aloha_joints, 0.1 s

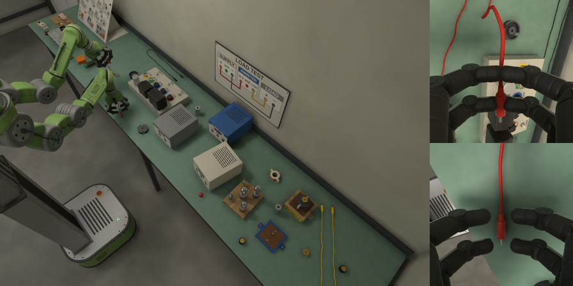R joints -36 26 30 31 32 -104 87, 515 119 32, 0 0 -100, 95 -32 0, 18, tips 19 -17 130, 18 17 130, -18 17 130, -18 -17 131. L joints 10 7 35 88 47 -130 -138, 607 287 234, 44 7 -89, 89 7 45, 0, tips 19 5 129, 18 -7 129, -18 -10 129, -18 10 129. Torso joints 822. Base. Camera 212 -1014 1245, 38 41 -83, 73 -68 0
[0.167, 0.129, 0.608, 1.535, 0.820, -2.265, -2.400, 0.00, 0.019, 0.005, 0.129, 0.018, -0.007, 0.129, -0.018, -0.010, 0.129, -0.018, 0.010, 0.129, -0.631, 0.447, 0.523, 0.535, 0.566, -1.815, 1.524, 0.14, 0.019, -0.017, 0.130, 0.018, 0.017, 0.130, -0.018, 0.017, 0.130, -0.018, -0.017, 0.131, 0.822, 0.000, 0.000, 0.000]

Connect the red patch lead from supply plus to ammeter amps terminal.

[0.166, 0.127, 0.610, 1.536, 0.821, -2.266, -2.398, 0.00, 0.018, -0.017, 0.110, 0.018, 0.026, 0.098, -0.018, 0.021, 0.101, -0.018, -0.022, 0.101, -0.630, 0.445, 0.525, 0.536, 0.567, -1.817, 1.523, 0.15, 0.019, -0.017, 0.130, 0.018, 0.017, 0.130, -0.018, 0.017, 0.130, -0.018, -0.017, 0.130, 0.822, 0.000, 0.000, 0.000]
